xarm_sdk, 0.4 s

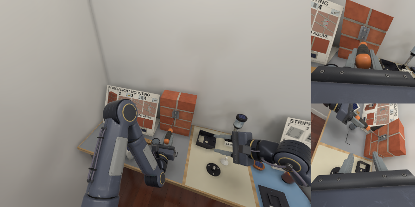R 467 -101 286, 41 70 -58, 68 19 71, 48. L 524 119 171, 100 0 0, 0 -98 22, 29. Base. Camera 56 28 747, 76 27 -59, 33 -94 0
right.set_servo_cartesian([467.3, -101.2, 285.5, 129.3, -23.3, 131.3])
right.set_gripper_position(367)
left.set_servo_cartesian([524.0, 119.0, 170.7, 91.1, -77.4, 89.1])
left.set_gripper_position(224)
base.move(0.0, 0.0, 0.0)

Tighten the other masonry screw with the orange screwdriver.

left.set_servo_cartesian([502.9, 118.3, 201.0, 90.0, -66.1, 90.2])
left.set_gripper_position(0)
